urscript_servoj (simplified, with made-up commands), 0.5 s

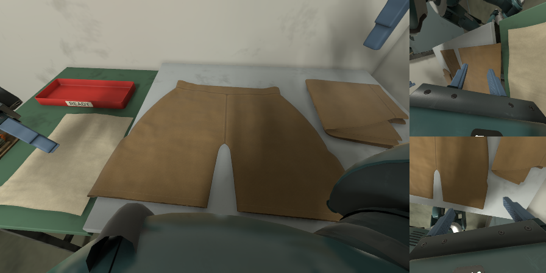R joints 24 123 6 110 -48 107 -159, 268 -399 1128, 0 0 -100, 0 -100 0, 110. L joints 120 52 -125 96 -28 78 -26, 401 177 959, -38 -59 -71, 65 38 -66, 45. Torso joints 298. Base. Head -20 49. Camera 103 -27 1223, 62 -23 -75, -34 -94 0
right: servoj([0.4200, 2.1453, 0.1124, 1.9253, -0.8445, 1.8635, -2.7690])
right: rq_move(0)
left: servoj([2.0916, 0.9034, -2.1803, 1.6816, -0.4801, 1.3637, -0.4455])
left: rq_move(151)
set_torso([0.298])
set_base([0.000, 0.000, 0.0000])
set_head([-0.3521, 0.8491])

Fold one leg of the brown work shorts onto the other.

right: servoj([0.4196, 2.1463, 0.1133, 1.9245, -0.8437, 1.8642, -2.7692])
left: servoj([1.9782, 0.9541, -2.1684, 1.6431, -0.4435, 1.3431, -0.3325])
set_base([0.000, 0.000, -0.0001])
set_head([-0.3518, 0.8468])
